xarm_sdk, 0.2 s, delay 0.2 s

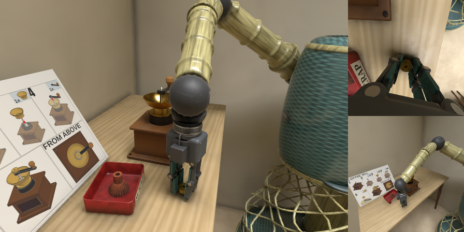R 562 354 25, 0 1 -100, -92 40 0, 25. Camera 558 778 388, 8 -92 -39, -99 -10 3
arm.set_servo_cartesian([562.4, 354.5, 25.1, 179.8, 0.3, -113.7])
arm.set_gripper_position(191)

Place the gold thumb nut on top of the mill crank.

arm.set_servo_cartesian([570.5, 336.0, 100.0, 179.9, 0.4, -99.5])
arm.set_gripper_position(127)
